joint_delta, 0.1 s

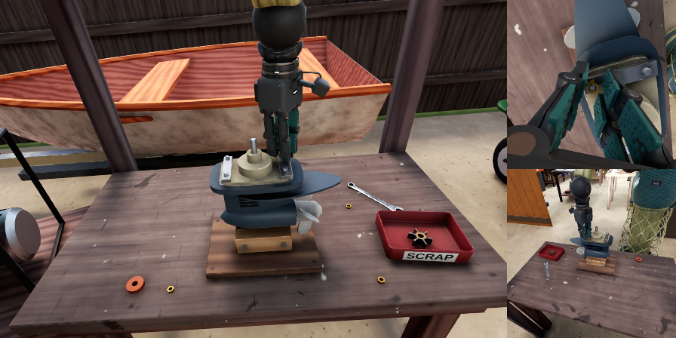R joints 136 4 -2 104 -2 -32 109, 740 -268 260, 0 0 -100, -93 36 0, 19. Torso joints 703. Base. Camera 236 -331 553, 80 20 -56, 20 -98 -7

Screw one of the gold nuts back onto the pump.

R503550544498376486326500 T498
